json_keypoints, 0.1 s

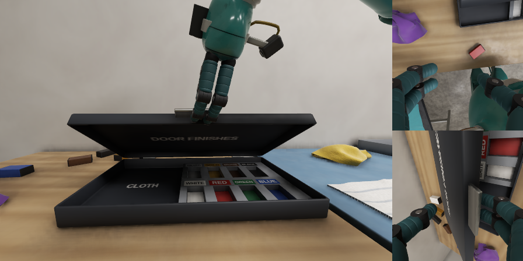R 447 37 207, 50 31 -81, -82 -14 -56, 56, tips 0 -37 145, 12 36 147, -12 36 147. L 282 276 327, 0 -1 -100, 0 -100 1, 54, tips 0 36 146, 12 -35 147, -12 -35 147. Base. Camera 193 13 191, 98 14 -14, 14 -99 0
{"right": {"points": [387.3, -0.3, 303.5, 478.3, 42.6, 227.9, 416.4, 32.3, 185.5], "thumb": [0.0, -37.1, 145.4], "index": [11.5, 35.8, 146.6], "middle": [-11.5, 35.8, 146.6]}, "left": {"points": [282.2, 276.5, 446.6, 282.2, 238.7, 326.9, 282.1, 312.5, 326.4], "thumb": [0.0, 35.9, 145.8], "index": [11.5, -35.0, 146.8], "middle": [-11.5, -35.0, 146.8]}, "base": [0.0, 0.0, 0.000]}

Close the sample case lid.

{"right": {"points": [367.7, -3.2, 261.8, 456.2, 38.7, 182.7, 392.6, 27.8, 142.3], "thumb": [0.0, -37.7, 145.5], "index": [11.5, 36.1, 146.7], "middle": [-11.5, 36.1, 146.7]}, "left": {"points": [282.2, 276.4, 446.7, 282.2, 238.6, 326.9, 282.1, 312.5, 326.4], "thumb": [0.0, 35.8, 145.9], "index": [11.5, -35.1, 147.0], "middle": [-11.5, -35.1, 147.0]}, "base": [0.0, -0.1, 0.000]}
